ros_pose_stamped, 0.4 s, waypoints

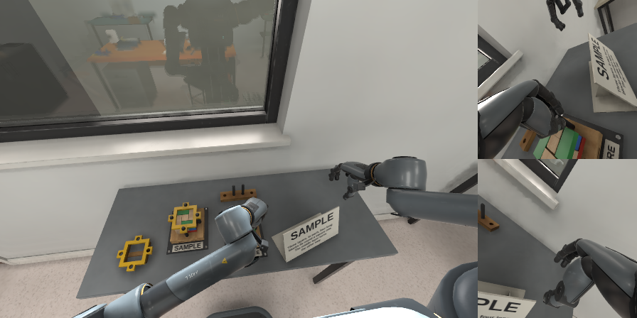R 448 -405 994, 0 1 -100, 100 -1 -1, 62, tips 16 8 123, 27 86 125, 6 86 125, -13 40 66. L 407 -113 901, 6 -6 -100, -76 65 -8, 8, tips 17 -34 123, 24 -57 124, 6 -59 124, -13 -42 57. Base. Camera 130 -11 1517, 68 -9 -72, -13 -99 0
right_pose: {position: {x: 0.4484, y: -0.4055, z: 0.9941}, orientation: {x: -0.709, y: -0.705, z: -0.001, w: 0.004}}
right_gripper: {position: 0.0617}
right_thumb: {thumb_x: 0.0164, thumb_y: 0.0076, thumb_z: 0.1234}
right_index: {index_x: 0.0271, index_y: 0.0856, index_z: 0.1246}
right_middle: {middle_x: 0.0056, middle_y: 0.0860, middle_z: 0.1246}
right_ring: {ring_x: -0.0131, ring_y: 0.0402, ring_z: 0.0662}
left_pose: {position: {x: 0.4070, y: -0.1134, z: 0.9008}, orientation: {x: -0.416, y: 0.908, z: -0.038, w: 0.017}}
left_gripper: {position: 0.0077}
left_thumb: {thumb_x: 0.0168, thumb_y: -0.0341, thumb_z: 0.1231}
left_index: {index_x: 0.0244, index_y: -0.0571, index_z: 0.1243}
left_middle: {middle_x: 0.0056, middle_y: -0.0594, middle_z: 0.1242}
left_ring: {ring_x: -0.0135, ring_y: -0.0421, ring_z: 0.0567}
base: {forward: 0.0000, left: 0.0000, turn_left: 0.000}

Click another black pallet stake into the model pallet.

right_pose: {position: {x: 0.4485, y: -0.4054, z: 0.9939}, orientation: {x: -0.709, y: -0.705, z: -0.001, w: 0.004}}
right_gripper: {position: 0.0621}
right_thumb: {thumb_x: 0.0165, thumb_y: 0.0072, thumb_z: 0.1234}
right_index: {index_x: 0.0269, index_y: 0.0860, index_z: 0.1247}
right_middle: {middle_x: 0.0056, middle_y: 0.0868, middle_z: 0.1246}
right_ring: {ring_x: -0.0134, ring_y: 0.0409, ring_z: 0.0656}
left_pose: {position: {x: 0.4085, y: -0.1129, z: 0.9191}, orientation: {x: -0.416, y: 0.908, z: -0.038, w: 0.017}}
left_gripper: {position: 0.0265}
left_thumb: {thumb_x: 0.0168, thumb_y: -0.0246, thumb_z: 0.1234}
left_index: {index_x: 0.0253, index_y: -0.0674, index_z: 0.1245}
left_middle: {middle_x: 0.0056, middle_y: -0.0675, middle_z: 0.1244}
left_ring: {ring_x: -0.0133, ring_y: -0.0399, ring_z: 0.0662}
